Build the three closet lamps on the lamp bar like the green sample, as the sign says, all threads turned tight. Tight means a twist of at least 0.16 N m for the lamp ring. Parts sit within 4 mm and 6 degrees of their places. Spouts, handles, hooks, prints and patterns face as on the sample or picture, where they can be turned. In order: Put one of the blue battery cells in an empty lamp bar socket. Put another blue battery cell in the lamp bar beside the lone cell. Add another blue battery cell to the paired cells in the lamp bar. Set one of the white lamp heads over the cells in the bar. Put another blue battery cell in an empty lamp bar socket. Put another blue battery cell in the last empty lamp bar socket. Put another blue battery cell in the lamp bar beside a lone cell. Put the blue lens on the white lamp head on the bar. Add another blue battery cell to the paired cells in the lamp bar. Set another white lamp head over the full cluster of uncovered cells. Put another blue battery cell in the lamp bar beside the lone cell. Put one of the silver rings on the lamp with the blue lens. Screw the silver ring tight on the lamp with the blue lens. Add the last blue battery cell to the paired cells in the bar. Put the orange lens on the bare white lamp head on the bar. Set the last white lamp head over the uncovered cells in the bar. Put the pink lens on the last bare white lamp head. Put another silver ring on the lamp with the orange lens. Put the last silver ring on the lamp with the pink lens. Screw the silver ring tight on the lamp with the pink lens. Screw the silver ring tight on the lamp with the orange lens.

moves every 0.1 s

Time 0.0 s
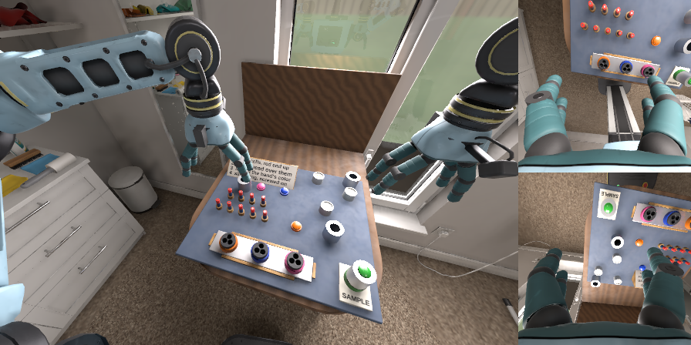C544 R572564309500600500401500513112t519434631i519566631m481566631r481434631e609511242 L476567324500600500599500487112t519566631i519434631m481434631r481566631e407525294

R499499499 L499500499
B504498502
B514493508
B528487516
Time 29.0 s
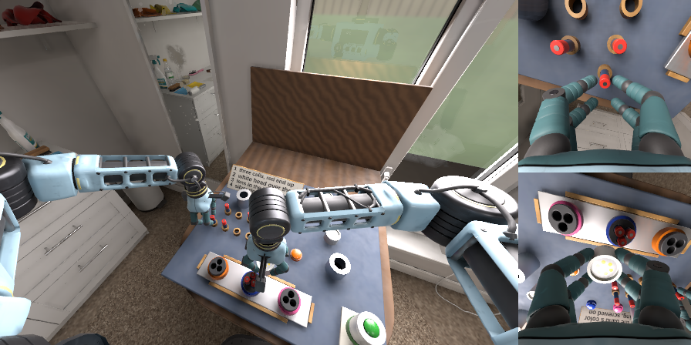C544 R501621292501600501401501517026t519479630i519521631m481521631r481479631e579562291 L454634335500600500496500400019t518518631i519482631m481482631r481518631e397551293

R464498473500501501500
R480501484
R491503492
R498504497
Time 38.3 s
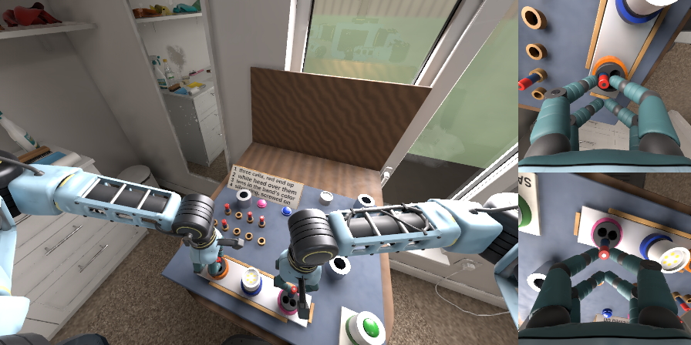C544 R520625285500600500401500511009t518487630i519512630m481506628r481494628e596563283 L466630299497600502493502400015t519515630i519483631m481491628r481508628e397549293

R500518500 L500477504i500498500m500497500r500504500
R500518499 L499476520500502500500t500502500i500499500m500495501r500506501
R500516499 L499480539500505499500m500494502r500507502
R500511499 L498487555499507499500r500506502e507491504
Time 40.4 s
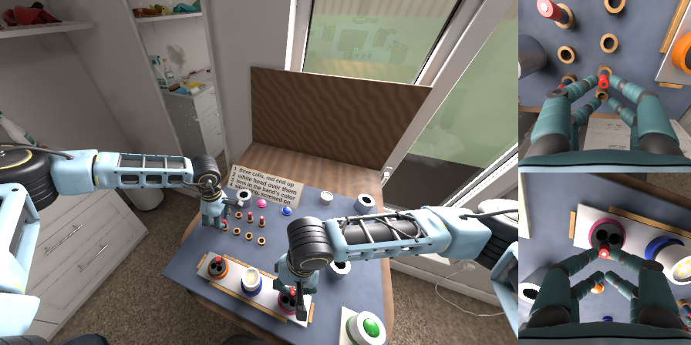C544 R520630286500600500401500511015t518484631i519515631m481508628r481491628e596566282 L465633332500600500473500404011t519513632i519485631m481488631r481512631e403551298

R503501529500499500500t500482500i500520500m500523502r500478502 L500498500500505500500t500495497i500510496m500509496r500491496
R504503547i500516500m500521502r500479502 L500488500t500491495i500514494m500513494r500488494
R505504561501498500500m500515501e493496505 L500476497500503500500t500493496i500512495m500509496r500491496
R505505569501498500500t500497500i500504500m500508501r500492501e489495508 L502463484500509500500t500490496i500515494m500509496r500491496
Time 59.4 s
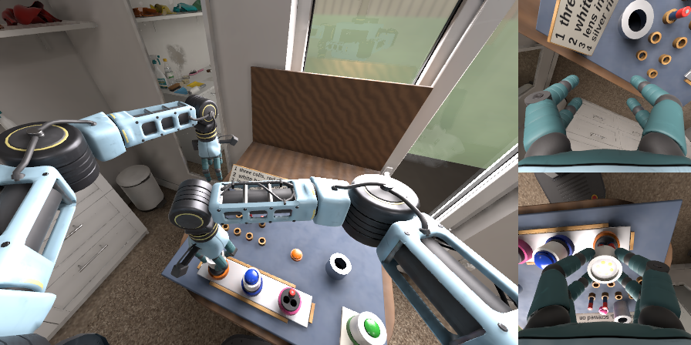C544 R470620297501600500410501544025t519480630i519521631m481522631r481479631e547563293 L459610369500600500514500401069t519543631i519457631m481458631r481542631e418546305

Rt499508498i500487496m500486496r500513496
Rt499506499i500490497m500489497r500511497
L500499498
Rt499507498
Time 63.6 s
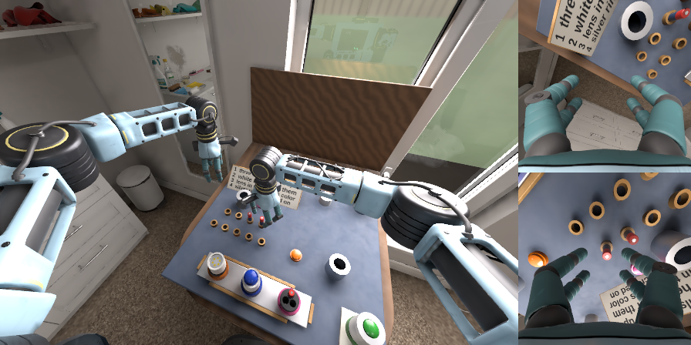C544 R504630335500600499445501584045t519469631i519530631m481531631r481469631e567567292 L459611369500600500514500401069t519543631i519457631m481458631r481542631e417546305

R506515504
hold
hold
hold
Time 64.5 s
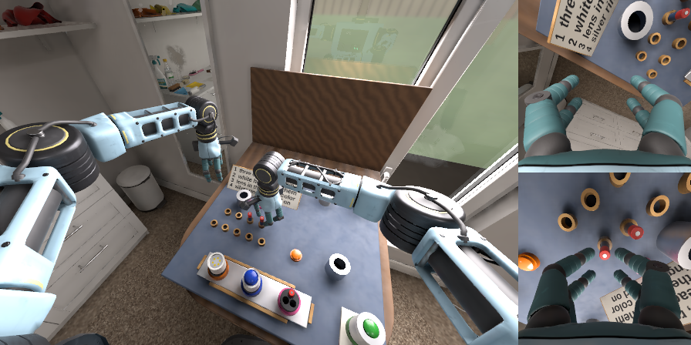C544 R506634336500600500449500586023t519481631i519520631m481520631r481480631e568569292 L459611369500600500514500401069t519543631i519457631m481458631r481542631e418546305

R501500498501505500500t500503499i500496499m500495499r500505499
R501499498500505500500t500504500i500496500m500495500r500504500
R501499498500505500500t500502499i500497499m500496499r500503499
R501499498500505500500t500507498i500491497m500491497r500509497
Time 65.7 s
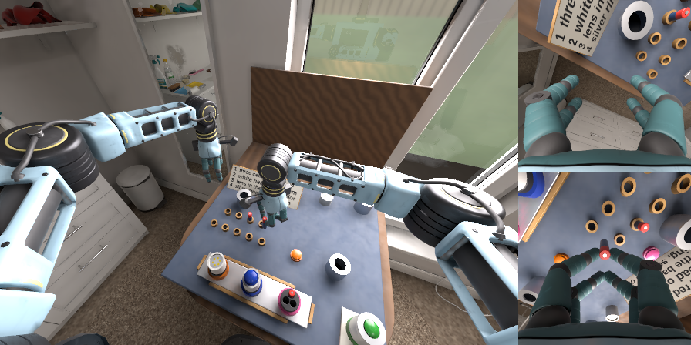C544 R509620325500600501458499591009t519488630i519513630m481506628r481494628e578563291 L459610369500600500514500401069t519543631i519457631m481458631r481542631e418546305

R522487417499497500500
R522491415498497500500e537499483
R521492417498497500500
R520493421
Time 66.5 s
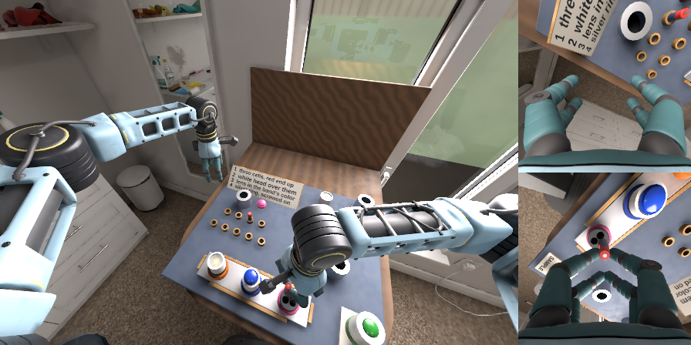C544 R520615281500600501453499588008t519488630i519513630m481506628r481494628e596563283 L459611369500600500514500401069t519543631i519457631m481458631r481542631e417546305

R501509494
R500508498499500500500
R500505499499500500500
hold
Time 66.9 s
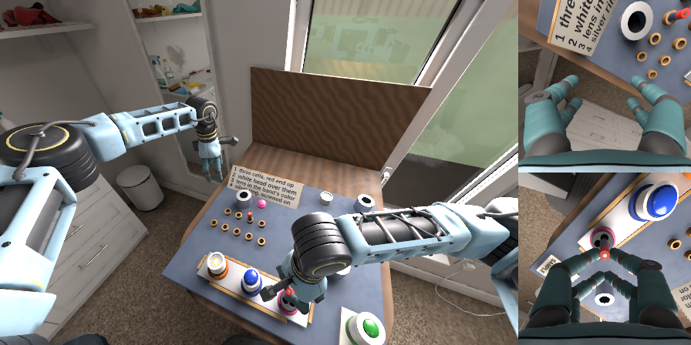C544 R520618279500600500453500588008t519488630i519513630m481506628r481494628e596565282 L459611369500600500514500401069t519543631i519457631m481458631r481542631e418546305

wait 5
R500499499
hold
hold
R499504499 L509505495500490500500
R499509499 L518511491500479500500
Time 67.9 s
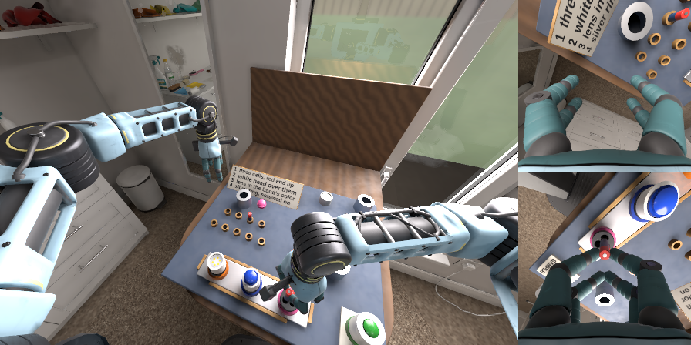C544 R520618279500600500453500588008t519488630i519513630m481506628r481494628e596565282 L460611369500600500516500401069t519543631i519457631m481458631r481542631e418546305

R500513499 L529518487500467500500
R501514499 L536522485500459500500e517504505
R501515499 L539525483500455500500
R500516499 L540526482500453500500
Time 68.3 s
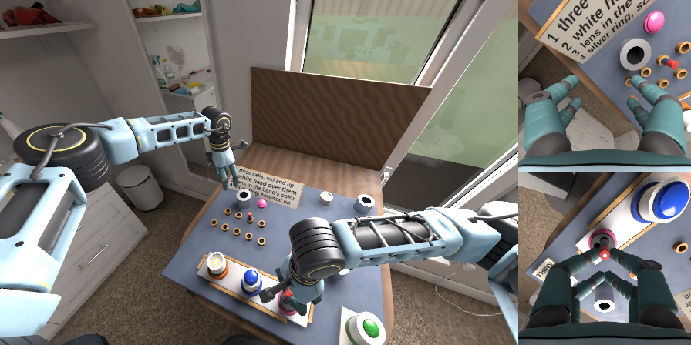C544 R520623279500600500453500588008t519488630i519513630m481506628r481494628e596567282 L470618365500600500555500416069t519543631i519457631m481458631r481542631e422547307

R500517499 L539524482501453500500
R500519499 L535522483501455499500
R500518499 L528517487501466499500
R500516499e501505498 L519512491500478499500
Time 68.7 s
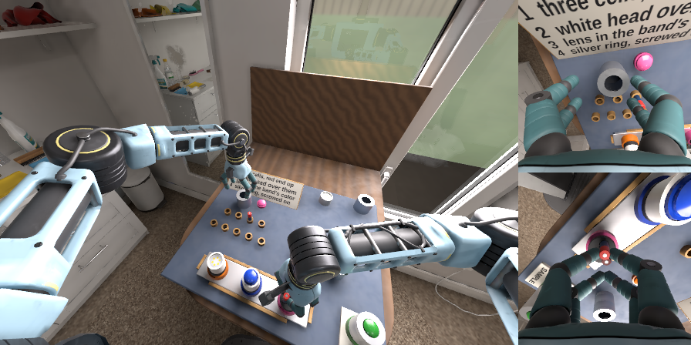C544 R520629280500600500453500588008t519488630i519513630m481506628r481494628e596570281 L482625360500600500588500453069t519543631i519457631m481458631r481542631e428550308

R500510499e500502499 L510507494500489500500
Re500499500
hold
hold
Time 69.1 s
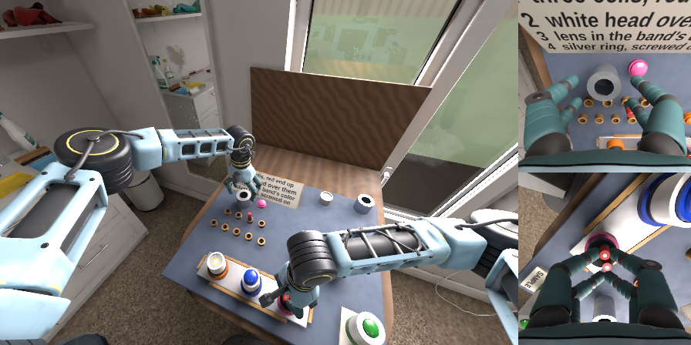C544 R520632280500600500453500588008t519488630i519513630m481506628r481494628e595571281 L485627358500600500592500462069t519543631i519457631m481458631r481542631e430551309

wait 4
L499499499
hold
hold
hold
R500499499t500507497i500488495m500494497r500506497 L499504499t500496500i500505500m500505500r500495500
R500498499t500502499i500496498m500498499r500502499 L498509498
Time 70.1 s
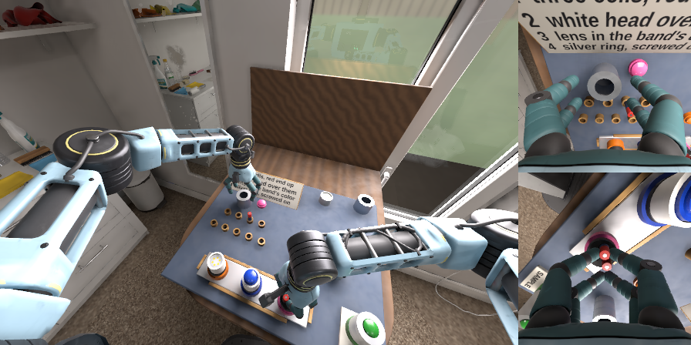C544 R520631280500600500453500588009t519488630i519513630m481506628r481494628e596571281 L484627358500600500592500462068t519542631i519458631m481458631r481542631e430551309

R500497499t500499500i500501500m500501500r500499500 L498515498t500496500m500505500r500495500
R500495500t500497500i500503500m500503500r500497500 L498517498t500495500i500505500m500505500r500495500
R504488506t500495500i500505500m500505500r500495500 L499516498t500495500i500505500m500505500r500495500
R510480517t500482500i500518500m500520502r500481502 L500512499t500495500i500505500m500505500r500495500
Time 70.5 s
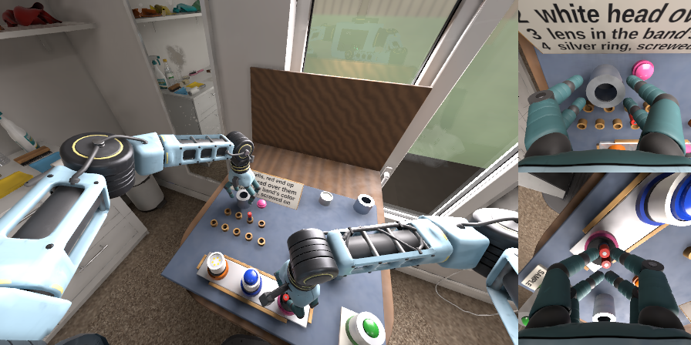C544 R520630280500600500453500588015t519485630i519515631m481508628r481491628e596570281 L484633358500600500592500462056t519536631i519464631m481464631r481536631e430553309

R521482537t500478500i500522500m500527502r500474502 L500507499500498500500t500495500i500505500m500505500r500495500
R531489556t500483500i500518500m500524502r500477502 L500503499500497500500t500495500i500505500m500505500r500495500
R538498569r500485501 L500501499500495500500t500495500i500505500m500505500r500495500
R541503575m500507500 L500500499500495500500t500495500i500505500m500505500r500495500
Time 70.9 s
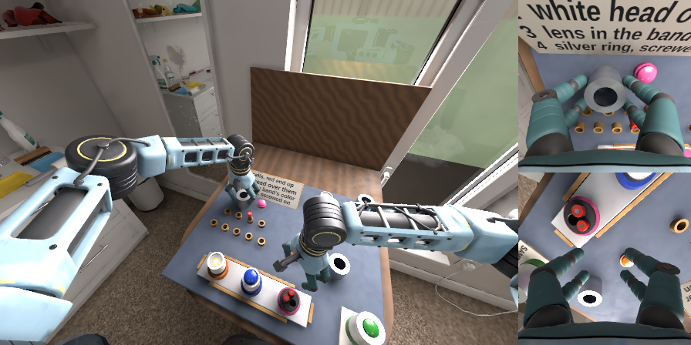C544 R528626296500600499453501588055t519464631i519535631m481533631r481467631e602565277 L484635358500600500593500464045t519531631i519469631m481469631r481531631e431554309

R542506577e506493496 L499500499500495500500t500495500i500505500m500505500r500495500
R543507578m500502500r500498500e500495501 L499497498500495500500t500499500i500502500m500501500r500499500
R543507577e494496506 L499485496500496500500t500495498i500508498m500507498r500493498
R543507577e488500510 L500471492500495500500t500491497i500515496m500514496r500486496
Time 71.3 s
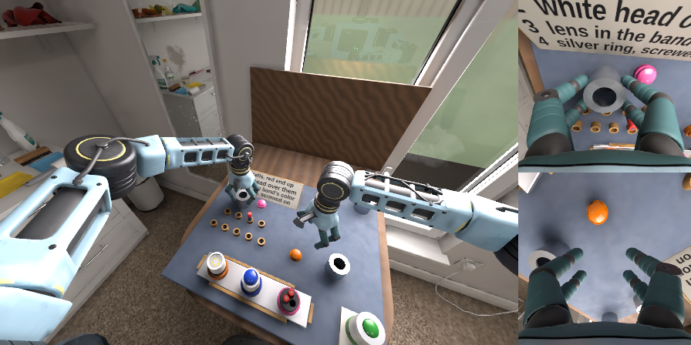C544 R542628321500600498453501588057t519464631i519537631m481536631r481464631e603564276 L484634358500600500595500469042t519529631i519470631m481471631r481529631e430554309

R542507577e480501516 L502456481500486500500t500488497i500519495m500518495r500483495
R542507576e473502520 L504449469500474500500r500484496
R539507571502501499500e467502523 L506453454500460500500m500516496e478466491
R535506564 L507461443500451500500e480466489
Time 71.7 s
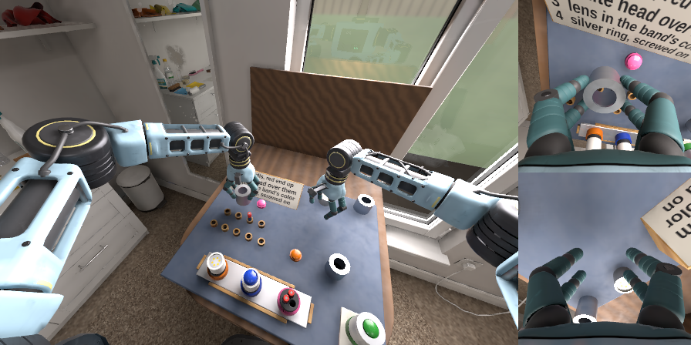C544 R556630347499600498453501589057t519464631i519537631m481537631r481463631e596564282 L485619350500600501600500493039t519528631i519472631m481473630r481527631e424544306

R527504548 L508472434499445500500
R518503532 L509481430499443500500
R509501516 L509489428499443500500
R504500507 L510493427499443500500
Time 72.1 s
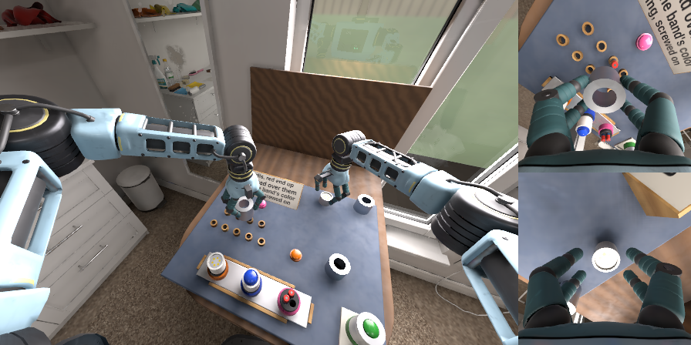C544 R563631359499600499454501589057t519464631i519537631m481537631r481463631e586565287 L488612331500600501589499546039t519527631i519472631m481473630r481527631e419535303

L509496427498443500500
L509497427498442500500e507482496
L509498427499442500500e513481497
L509498430499444500500e518479497
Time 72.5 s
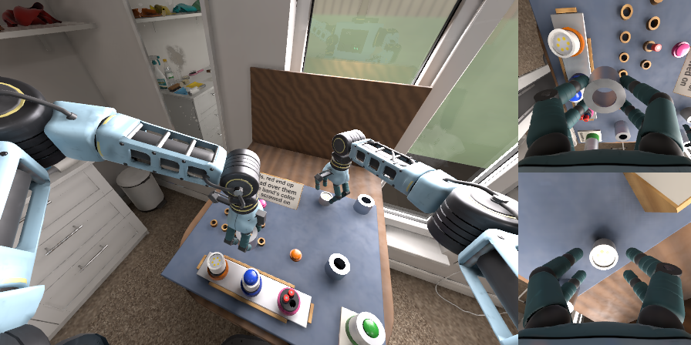C544 R564632361500600500454500589057t519464631i519537631m481537631r481463631e585565288 L491611305500600501535499594039t519527631i519472631m481473630r481527631e420529301

L507499440499453500500e519483498
L506500453498463500500e516487499
L503502471498477500500
L501504485
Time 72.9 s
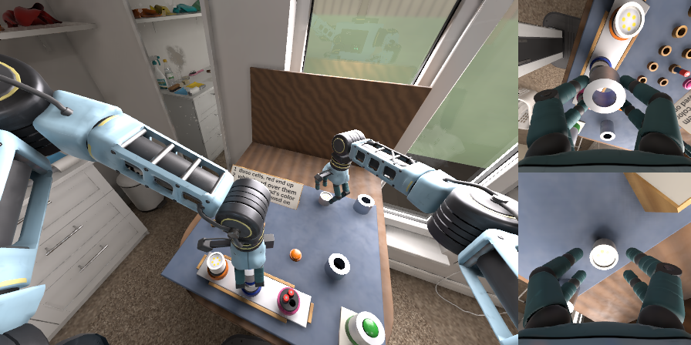C544 R564632361500600500454500589057t519464631i519537631m481537631r481463631e585565288 L493611289500600501489499599039t519527631i519472631m481473630r481527631e425523301

hold
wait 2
L500500499
hold
hold
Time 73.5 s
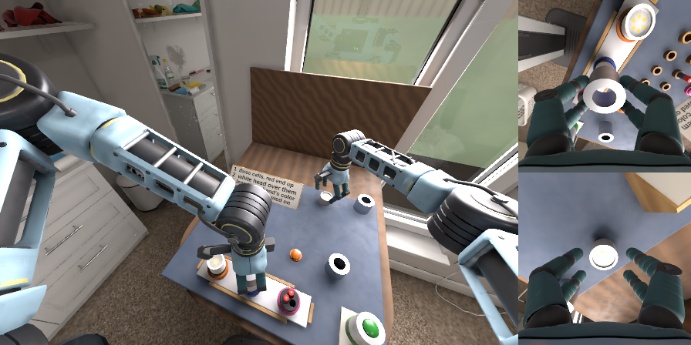C544 R564632361500600500454500589057t519464631i519537631m481537631r481463631e585565288 L494612287500600500486500599039t519527631i519472631m481473630r481527631e426524301

hold
L500505499
L499511499
L499515499
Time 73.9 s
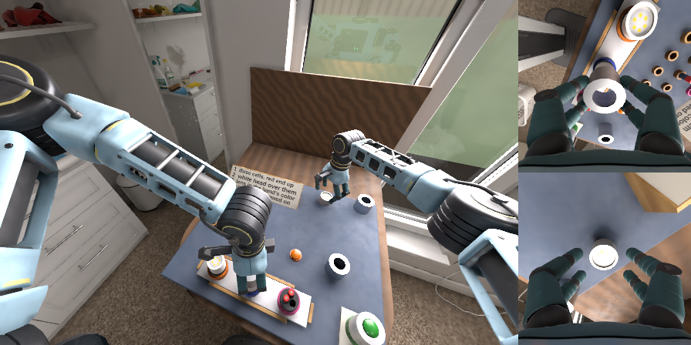C544 R564632361500600500454500589057t519464631i519537631m481537631r481463631e585565288 L494614287500600499486500599039t519527631i519472631m481473630r481527631e427524301

L499516499
L500518499
L500521499
L500522499
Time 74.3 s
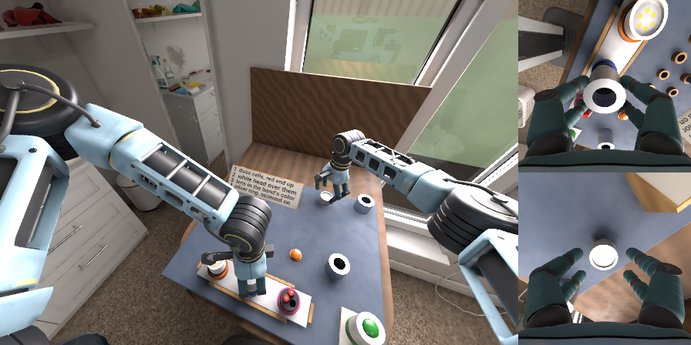C544 R564632361500600500454500589057t519464631i519537631m481537631r481463631e585565288 L494620287499600499486501599039t519527631i519472631m481473630r481527631e429527303

L499521499
L500517499
L499512499
L500507499
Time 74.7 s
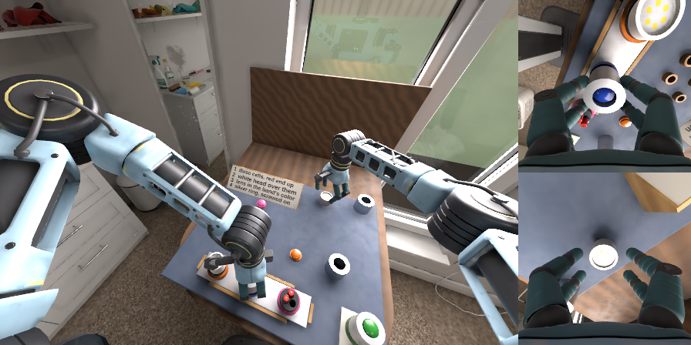C544 R564632361500600500454500589057t519464631i519537631m481537631r481463631e585565288 L494626287500600499486501599039t519527631i519472631m481473630r481527631e431530305

hold
hold
hold
L500500499501524500500
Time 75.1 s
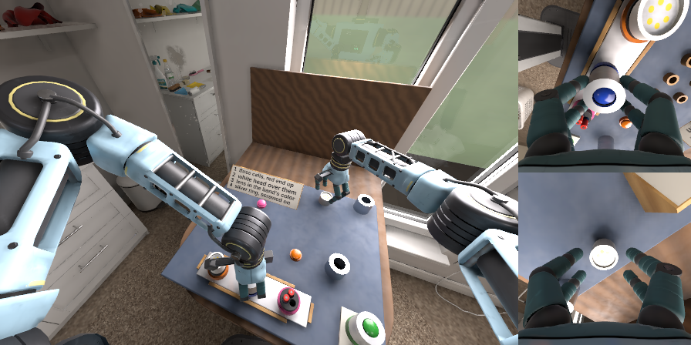C544 R564632361500600500454500589057t519464631i519537631m481537631r481463631e585565288 L494626287500600499487500599039t519527631i519472631m481473630r481527631e432531305

L500500499501547500500e501499500
L500500499500566500500
L500500500500572500500
L500500500500574500500e498502501
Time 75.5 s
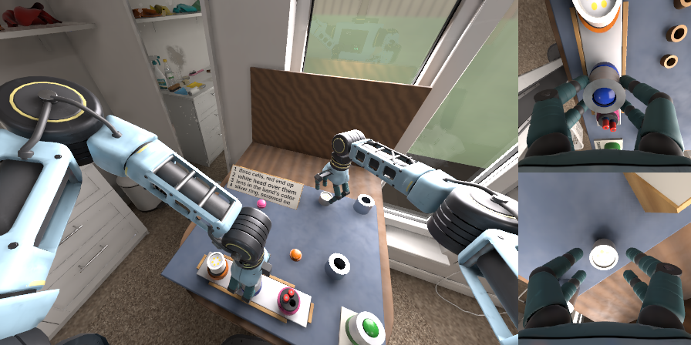C544 R564632361500600500454500589057t519464631i519537631m481537631r481463631e585565288 L494626287500600500555500584039t519527631i519472631m481472631r481527631e432531305

L499500500500575499500
L500500500500575499500
L500500500500575500500e500501500
L500500500501575500500
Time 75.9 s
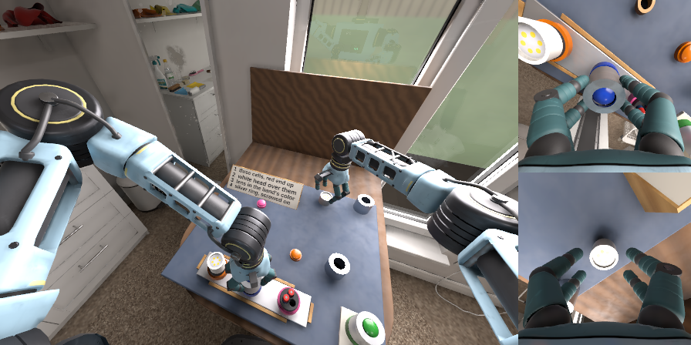C544 R564632361500600500454500589057t519464631i519537631m481537631r481463631e585565288 L494626287500600500599500514039t519527631i519472631m481472631r481527631e431532305

L500500500501575500500
L500500500500574499500e499500500
L500500500500574499500
L500500500500574499500
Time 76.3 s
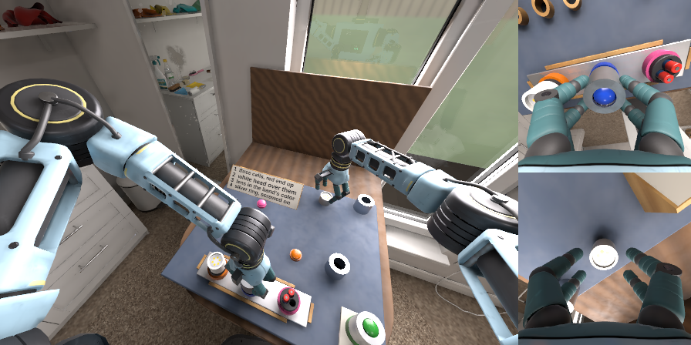C544 R564631361500600500454500589057t519464631i519537631m481537631r481463631e585565288 L494627287500600500576500435039t519527631i519472631m481473630r481527631e431532305

L500500500500575500500
L500500500500575500500e500501500
L501500500500575500500
L501500500500575499500
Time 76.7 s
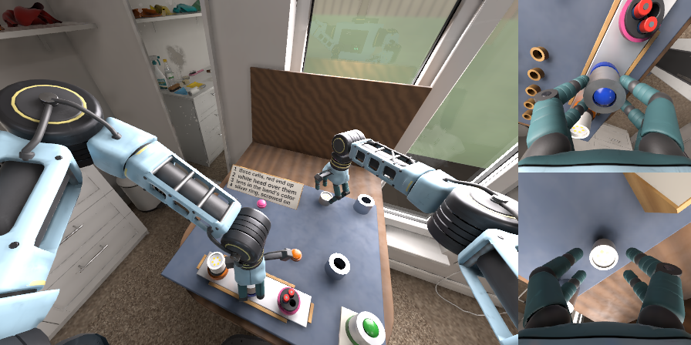C544 R564631361500600500454500589057t519464631i519537631m481537631r481463631e585565288 L493627287500600500501500400039t519527631i519472631m481473630r481527631e431532305

L501500500500575499500
L501500500500575500500e499501501
L501500500500574500500t499490498i501517495m501515496r501485496
L501500499500574500500i501517495m501515496r501485496
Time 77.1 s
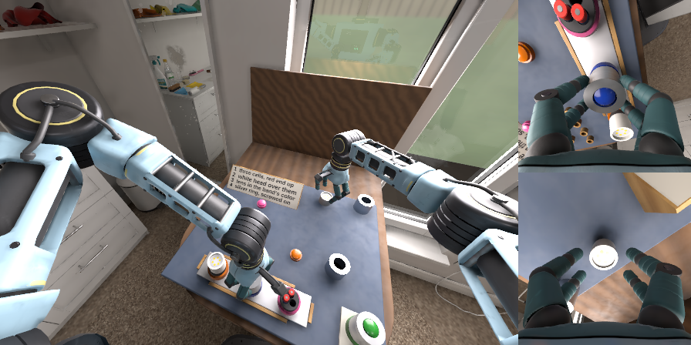C544 R564632361500600500454500589057t519464631i519537631m481537631r481463631e585565288 L494627287500600500425500434039t519528631i519472631m481473630r481527631e431533306

L500500499500570500500i501517495m501515496r501485496e501500500
L500500499500551500500i501516495m501515496r501484496
L500500499500529500500i501517495m501515496r501485496
Li501517495m501515496r501485496
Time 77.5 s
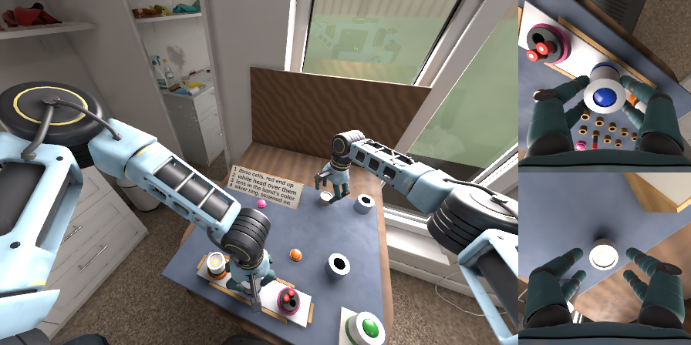C544 R564632361500600500454500589057t519464631i519537631m481537631r481463631e585565288 L493627287500600500402500483039t519528631i519472631m481473630r481527631e431533305

Li501516495m501515496r501485496
Li501516495m501515496r501485496
Li501517495m501515496r501485496
L500500499500498500500t500495499i501509498m501508498r501492498
L500499499500497500500t501500500i500500501m500501500r500500501
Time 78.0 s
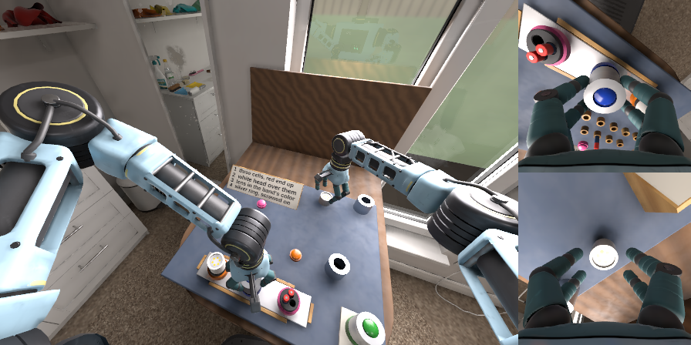C544 R564632361500600500454500589057t519464631i519537631m481537631r481463631e585565288 L494627287500600500401500483040t519528631i519472631m481473630r481528631e431533305

L500499499500489500500t500502500i500498500m500498500r500502500
L500499499500478500500t500504500i500496500m500496500r500504500
L500500499500462500500t499505500i500494500m500494500r500505500
L500500498500445500500t499505500m500494500r500506500e500499500
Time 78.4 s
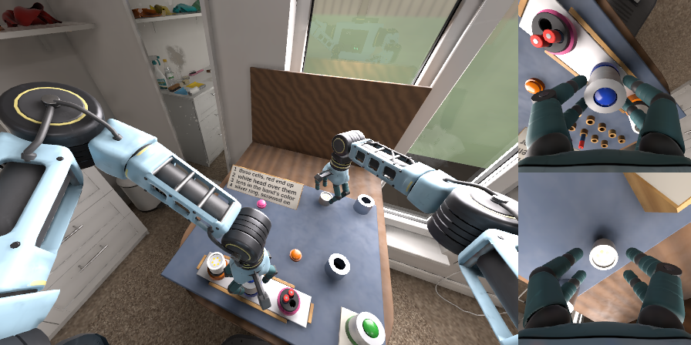C544 R564632361500600500454500589057t519464631i519537631m481537631r481463631e585565288 L494627287500600500410500456049t519533631i519468631m481468631r481532631e431533305

L499500498500432500500t499503500i500497500r500504500
L499499499500425500500m500498500r500502500
L500499499500423500500e501498499
L500499499501422500500
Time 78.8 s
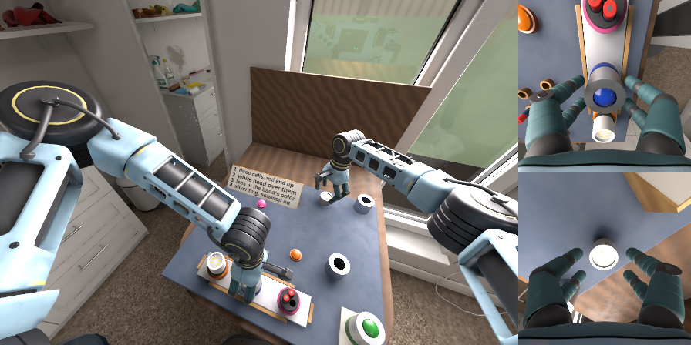C544 R564632361500600500454500589057t519464631i519537631m481537631r481463631e585565288 L494627287500600499473499404053t518535631i519466631m481466631r481535631e431532305

L500500499501422500500
L500500499500422500500
L499500499500422500500
L499500499500422500500e500499500
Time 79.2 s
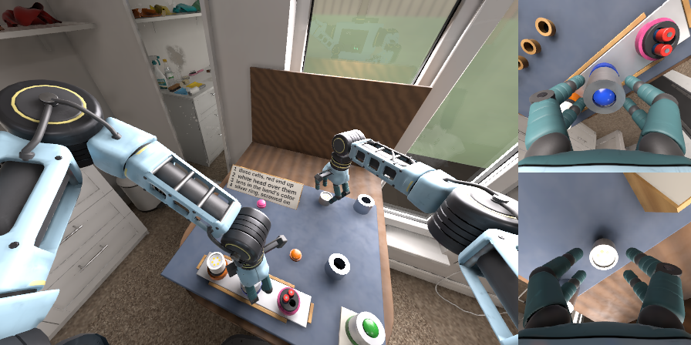C544 R564631361500600500454500589057t519464631i519537631m481537631r481463631e585565288 L494627287500600500558500418053t518535631i519466631m481466631r481535631e431532305

L499500499500422500500
L500499499500422500500
L500499499500422500500e502498499
L500500499500422500500
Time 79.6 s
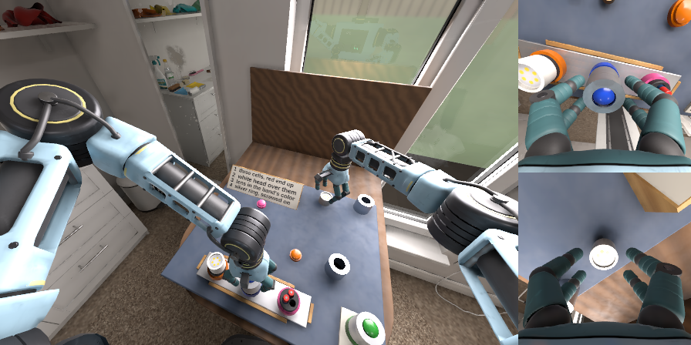C544 R564632361500600500454500589057t519464631i519537631m481537631r481463631e585565288 L494627287500600500600500493053t518535631i519466631m481466631r481535631e431532305

L499500499500422500500
L499500499500422501500
L499500499500422501500e504497499
L500500499500422501500
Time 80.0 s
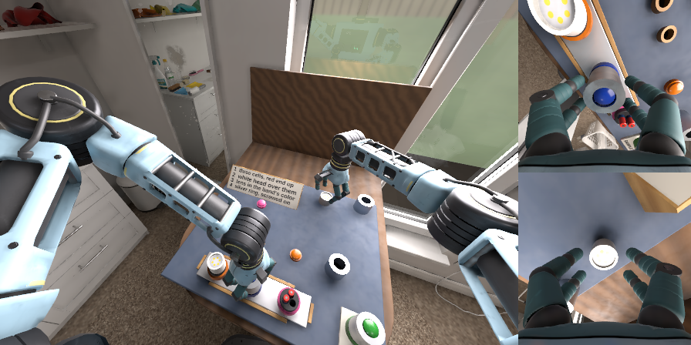C544 R564632361500600500454500589057t519464631i519537631m481537631r481463631e585565288 L494627287500600500568500573053t518535631i519466631m481466631r481535631e431531305

L500499499500422500500
L500499499500422500500
L500499499500422500500
L499500499500422500500e503498499
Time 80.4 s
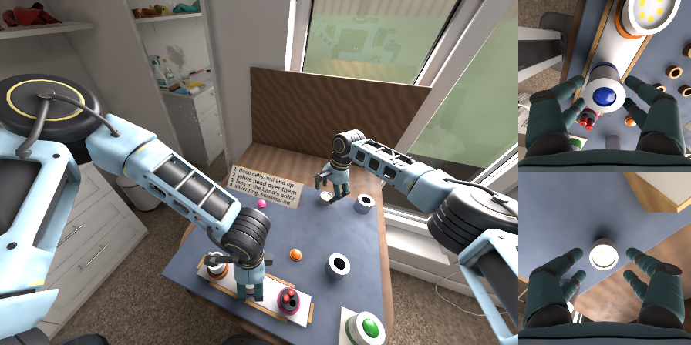C544 R564632361500600500454500589057t519464631i519537631m481537631r481463631e585565288 L494626287500600500486500599053t518535631i519466631m481466631r481535631e432530305

L500500499500436500500
L500500499500459500500
hold
hold
